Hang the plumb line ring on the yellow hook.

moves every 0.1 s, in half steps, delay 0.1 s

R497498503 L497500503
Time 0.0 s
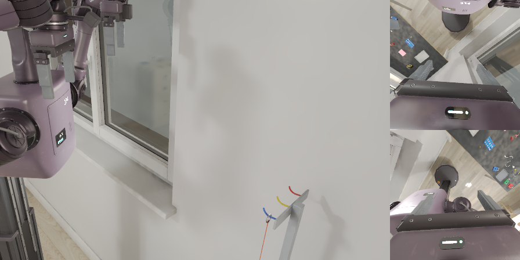C525 R427557415500600500501500400110e362533369 L446545469500600501499499600110e406521537

B502496500
B506486500
B512473500
B518463500
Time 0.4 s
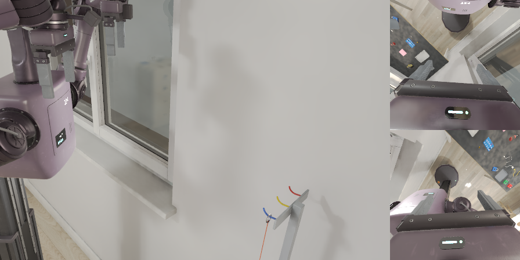C525 R428556413500600500501500400110e364533367 L447544467500600500499500600110e407521534

B521456500
B522453500
B520456500
B517464500
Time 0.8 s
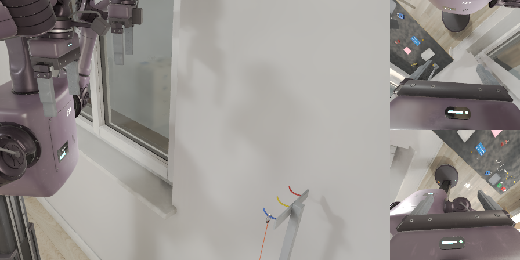C525 R439557390499600501501501400110e372533348 L458545444500600501499499600110e416521515

B512475500
B505488500
hold
hold
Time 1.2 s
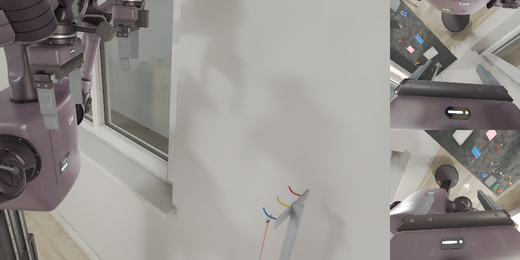C525 R442557381500600501501501400110e378533336 L462545435500600501499499600110e421521505

hold
hold
hold
hold
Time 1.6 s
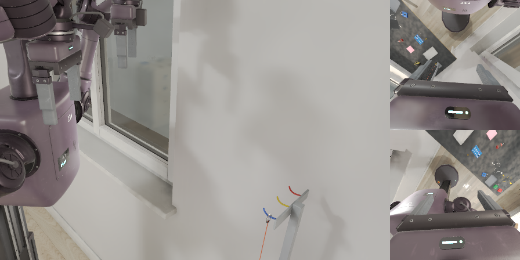C525 R441557383500600500501500400110e378533337 L461545437500600500499500600110e421521505

hold
hold
hold
L501502503497496501500
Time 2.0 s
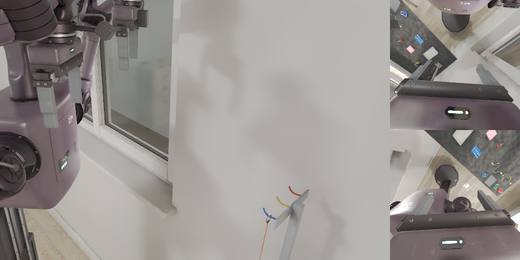C525 R442557382500600501501501400110e378533337 L461545436500600501499499600110e421521504

L512510490495490502500
L527518478490480505500
L536524471485470505500
L538528472483468506500e518502481
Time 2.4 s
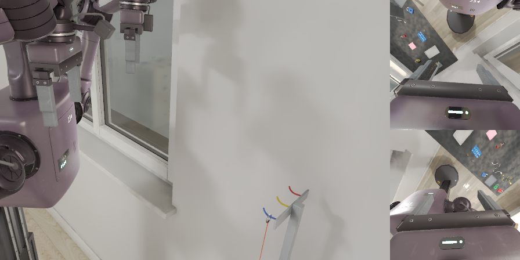C525 R442557382500600500501500400110e378533337 L466548433498600495488505599110e422521503

L536528473483468506500e518502479
L537528475483466506500e506498472
L535528475483468506500
L533526474483470504500
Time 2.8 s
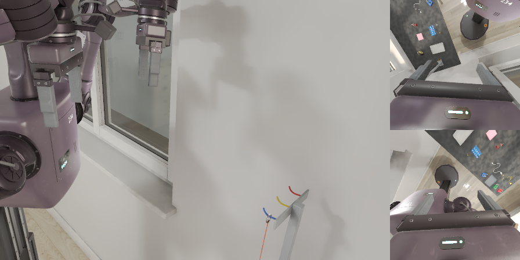C525 R442557382500600500501500400110e378533337 L475554426496598481462516591110e424521498

L531524475485472505500e481494476
L531524473485472507500e477494494
L537528475483470506500e482496502
L540530479482468504500e493498502
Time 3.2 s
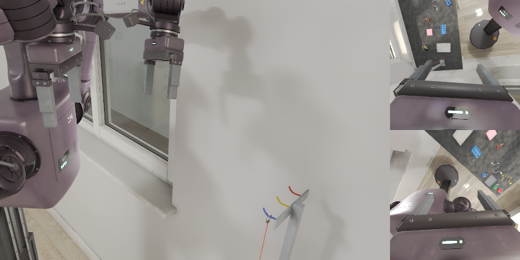C525 R442557382500600501501501400110e378533337 L483560420496595469442524578110e421519493

L540530479482466504500e502502501
L539530476483466504500e511504504
L538532473483468506500e518506509
L538532473483468506500e523506513
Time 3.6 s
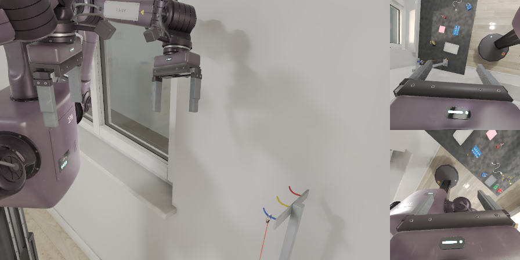C525 R442557382500600500501500400110e378533337 L492567414502590456424530557110e421520494

L537532475483468506500e527508514
L536534477483466506500e530512517
L536534477483466506500e534516519
R497498503 L536534479483468506500e540520519
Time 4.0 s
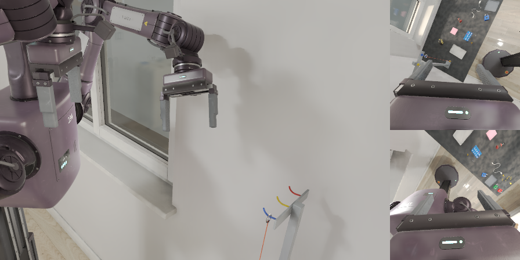C525 R442557382500600501501501400110e378533337 L502575408510584446411531532110e427521497

L537532480481468506500e542522520
L538534478483466506500e545524517
L537534480483466504487e549528516
L535536481483468504500e550534514
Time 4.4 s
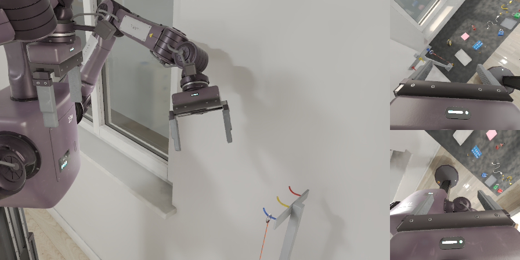C525 R442557382500600501501501400110e378533337 L511583403520577440404529505110e436526501

L535536481483468506474e548534509
L537536482483466506500e541528498
L536536484483466506481
L534538483483468506500
